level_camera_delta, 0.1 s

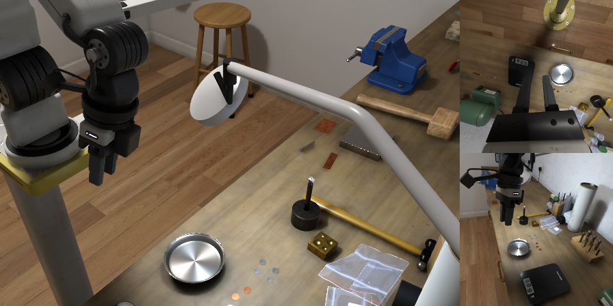R -177 415 474, -24 97 -3, 36 12 92, 20. Camera 669, 0 63 78, 100 -1 0

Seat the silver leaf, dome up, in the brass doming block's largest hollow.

R487500550499475516500
